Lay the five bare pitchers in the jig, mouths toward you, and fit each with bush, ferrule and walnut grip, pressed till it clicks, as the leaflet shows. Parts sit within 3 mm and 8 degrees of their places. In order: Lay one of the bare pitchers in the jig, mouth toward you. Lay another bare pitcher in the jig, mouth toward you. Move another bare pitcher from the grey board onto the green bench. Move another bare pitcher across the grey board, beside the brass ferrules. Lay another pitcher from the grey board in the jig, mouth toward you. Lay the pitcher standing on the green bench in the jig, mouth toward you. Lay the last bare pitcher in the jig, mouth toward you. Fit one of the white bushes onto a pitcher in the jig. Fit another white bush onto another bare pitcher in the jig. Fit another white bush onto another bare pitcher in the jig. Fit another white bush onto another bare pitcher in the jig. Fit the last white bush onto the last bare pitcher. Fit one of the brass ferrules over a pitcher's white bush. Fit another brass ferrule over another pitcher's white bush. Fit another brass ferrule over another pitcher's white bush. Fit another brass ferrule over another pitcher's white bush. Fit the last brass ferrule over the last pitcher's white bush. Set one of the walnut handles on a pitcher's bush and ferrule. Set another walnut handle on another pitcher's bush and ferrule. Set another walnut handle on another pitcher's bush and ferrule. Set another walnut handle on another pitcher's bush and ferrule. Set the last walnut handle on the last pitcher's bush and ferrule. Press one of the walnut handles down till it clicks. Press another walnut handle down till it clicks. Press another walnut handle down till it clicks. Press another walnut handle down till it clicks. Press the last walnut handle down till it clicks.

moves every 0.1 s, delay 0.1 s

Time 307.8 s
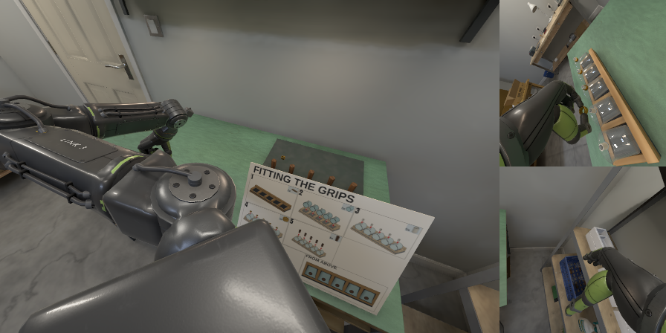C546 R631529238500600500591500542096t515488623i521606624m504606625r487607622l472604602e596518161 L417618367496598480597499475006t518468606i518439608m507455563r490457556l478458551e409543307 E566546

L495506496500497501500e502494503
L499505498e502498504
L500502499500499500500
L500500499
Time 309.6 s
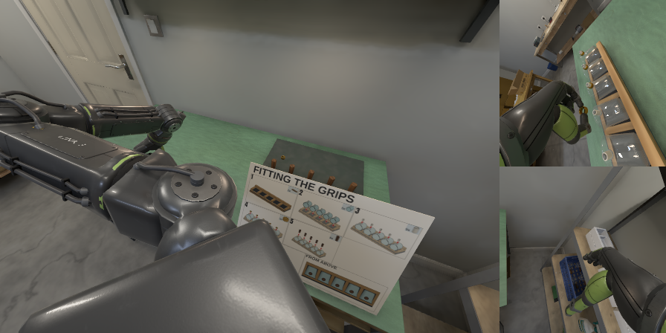C546 R631529238500600500591500542096t515488623i521606624m504606625r487607622l472604602e596518161 L415621365494598479598501480006t518468606i518439608m507455563r490457556l478458551e410542309 E566546

L502503500494500508500
L502504501493501510500
L502504501493501510500
L502504500494500508500
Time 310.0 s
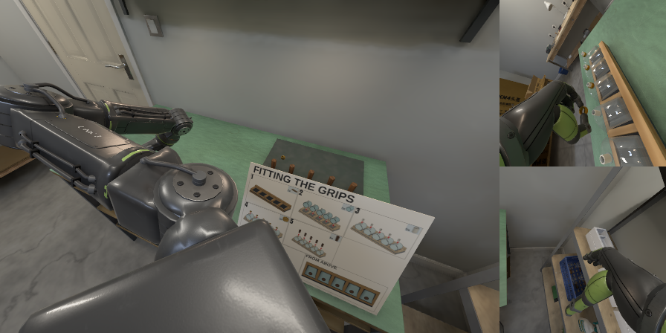C546 R631529238500600500591500542096t515488623i521606624m504606625r487607622l472604602e596518161 L415623365481593469597512479006t518468606i518439608m507455563r490457556l478458551e415542319 E566546

L502504499496500506500
L501505499498500505500
L500506500499500503500
L500507499
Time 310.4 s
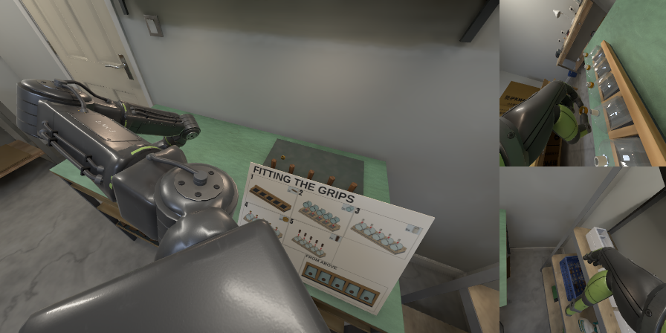C546 R631529238500600500591500542096t515488623i521606624m504606625r487607622l472604602e596518161 L415626365475590465596519478006t518468606i518439608m507455563r490457556l478458551e417543324 E566546

L501504499
hold
L500499499
L500499499
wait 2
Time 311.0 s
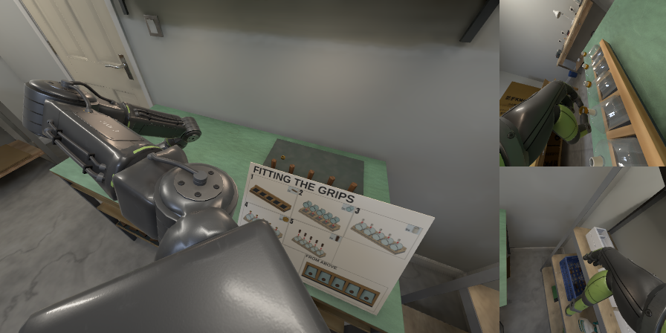C546 R631529238500600500591500542096t515488623i521606624m504606625r487607622l472604602e596518161 L415627365475590465596518478006t518468606i518439608m507455563r490457556l478458551e418543325 E566546

L501500500501500500500
L502502500503500499500
L503503500505500499500
L500502499
L498502497
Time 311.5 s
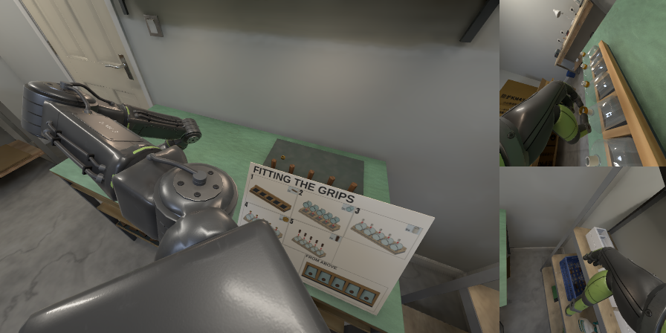C546 R631529238500600500591500542096t515488623i521606624m504606625r487607622l472604602e596518161 L415629366476592469596519479006t518468606i518439608m507455563r490457556l478458551e417544324 E566546

L497501496502500498500
L497501496505501495500
L497501497506500493500
L498502498507500492500
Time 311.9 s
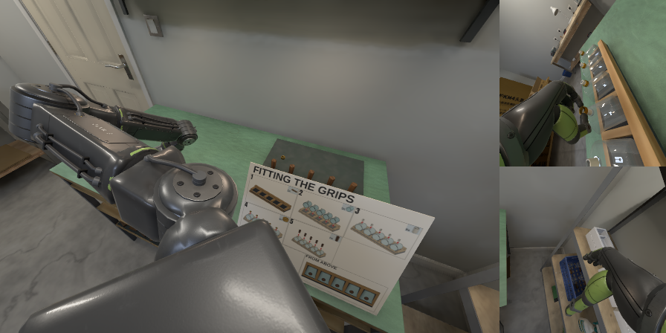C546 R631529238500600500591500542096t515488623i521606624m504606625r487607622l472604602e596518161 L414630365481595475597514480006t518468606i518439608m507455563r490457556l478458551e415543319 E566546

L499502499507500491500e489503479
L500501498507500492500
L500501499505500494500
L500501500504500496500
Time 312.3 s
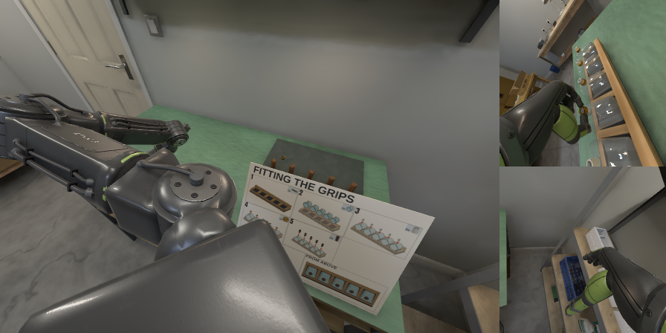C546 R631529238500600500591500542096t515488623i521606624m504606625r487607622l472604602e596518161 L414631365493598484598504480006t518468606i518439608m507455563r490457556l478458551e411544312 E566546

L501501499502500498500
hold
hold
L500500500
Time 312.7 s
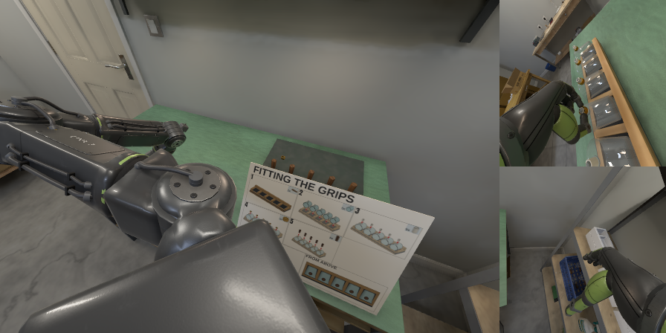C546 R631529238500600500591500542096t515488623i521606624m504606625r487607622l472604602e596518161 L415632365494599486598503481006t518468606i518439608m507455563r490457556l478458551e410544311 E566546

L500502500
L500504499t499497498i501507496
L500504499
L500502499
